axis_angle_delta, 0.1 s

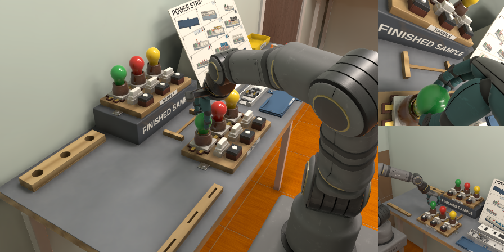R 401 -112 98, 1 1 -100, 72 -69 0, 38, tips 13 13 104, 20 63 105, 5 63 105. Base. Camera 26 560 578, 44 -71 -54, -85 -53 0

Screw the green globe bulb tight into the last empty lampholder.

position: 0.0 0.0 -0.3; rotation: 0.00 0.02 -1.00 32.0; gripper: 2.3; thumb: 0.3 1.7 -0.3; index: -0.1 -0.8 -0.1; middle: 0.0 -1.0 -0.2
base: 0.0 0.0 0.0
